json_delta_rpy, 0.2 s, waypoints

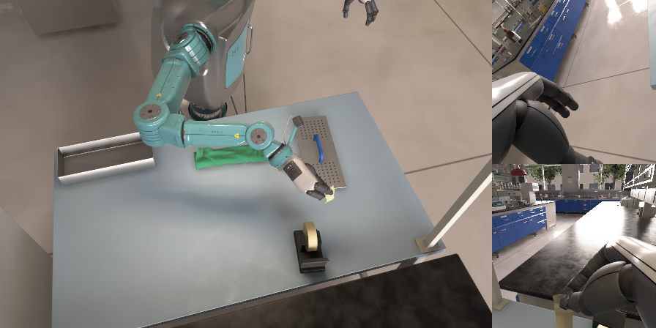R 615 -523 1041, 67 27 -69, 53 -82 19, 0, tips 13 40 125, 17 51 126, 6 45 63. L 522 246 1007, 7 -2 -100, -97 23 -7, 72, tips 15 -3 124, 22 -90 126, 4 -91 126. Base. Camera 630 -1100 1935, -22 53 -82, 93 37 -1

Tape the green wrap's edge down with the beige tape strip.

{"right": {"position": {"x": -20.1, "y": 131.9, "z": 0.0}, "rotation": {"roll": 0.5, "pitch": 0.5, "yaw": 7.0}, "thumb": {"thumb_x": 3.1, "thumb_y": 16.8, "thumb_z": -6.3}, "index": {"index_x": 3.0, "index_y": -16.7, "index_z": -7.2}, "middle": {"middle_x": 0.0, "middle_y": 0.0, "middle_z": -0.1}}, "left": {"position": {"x": 52.2, "y": 85.3, "z": -30.0}, "rotation": {"roll": 0.2, "pitch": 0.0, "yaw": -0.2}, "thumb": {"thumb_x": 0.1, "thumb_y": -0.1, "thumb_z": 0.0}, "index": {"index_x": 0.0, "index_y": -0.2, "index_z": 0.0}, "middle": {"middle_x": 0.0, "middle_y": -0.2, "middle_z": 0.0}}, "base": {"forward": 0.2, "left": 0.3, "turn_left": 0.0}}
